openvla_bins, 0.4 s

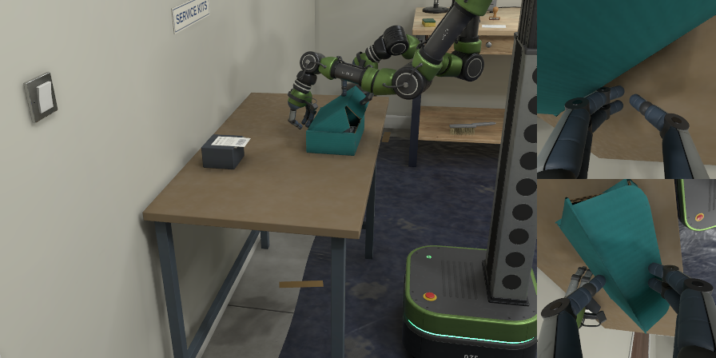R 298 -287 2064, -28 89 36, 83 42 -37, 59, tips 0 -38 145, 12 38 147, -12 38 147. L 122 -197 2120, 13 70 70, -82 48 -32, 7, tips 0 13 146, 12 -12 146, -12 -11 147. Base. Camera 1596, -4 -90 -43

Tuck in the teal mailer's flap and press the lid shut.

118 134 134 129 128 128 117 128 128 128 128 128 128 128 128 128 128 128 128 128 128 128 15 128 128 128 128 128 128 128 128 128 128 128 128
